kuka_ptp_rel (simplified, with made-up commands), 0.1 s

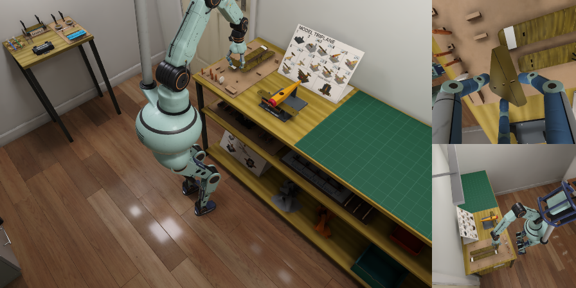R joints -20 29 106 -4 39 56, 434 170 900, -2 0 -100, 84 -55 -2, 55, tips 0 -36 146, 32 18 147, -29 17 146. Torso joints 278. Base. Camera -402 -1114 2016, 29 57 -77, 86 -50 -4

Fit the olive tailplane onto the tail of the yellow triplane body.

PTP_REL {A1 2.68, A2 -0.08, A3 -1.07, A4 0.95, A5 0.97, A6 -2.65}
GRIP(40.0)
